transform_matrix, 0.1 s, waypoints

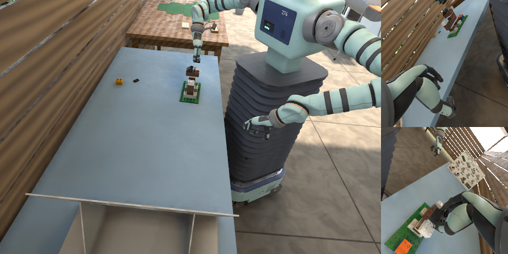R 348 -190 923, 0 -1 -100, 53 85 -1, 26, tips 13 20 104, 17 58 105, 3 58 105. L 348 300 833, 0 0 -100, -58 82 0, 26, tips 14 -13 91, 13 -66 91, 5 -36 62. Base. Camera 921 791 1448, -39 -66 -65, -89 44 9
right matrix: -0.849 0.529 0.001 0.348 0.529 0.849 -0.007 -0.190 -0.005 -0.005 -1.000 0.923; gripper: 0.026; thumb: 0.013 0.020 0.104; index: 0.017 0.058 0.105; middle: 0.003 0.058 0.105
left matrix: -0.816 -0.578 0.003 0.348 -0.578 0.816 0.003 0.300 -0.004 0.001 -1.000 0.833; gripper: 0.026; thumb: 0.014 -0.013 0.091; index: 0.013 -0.066 0.091; middle: 0.005 -0.036 0.062
base: 0.000 0.000 0.000

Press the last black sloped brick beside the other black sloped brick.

right matrix: -0.849 0.529 0.003 0.354 0.529 0.849 0.000 -0.165 -0.003 0.002 -1.000 0.899; gripper: 0.012; thumb: 0.015 0.044 0.096; index: 0.017 0.042 0.100; middle: 0.004 0.050 0.102
left matrix: -0.816 -0.578 0.003 0.347 -0.578 0.816 0.002 0.300 -0.004 0.000 -1.000 0.833; thumb: 0.013 -0.013 0.091; middle: 0.005 -0.036 0.061
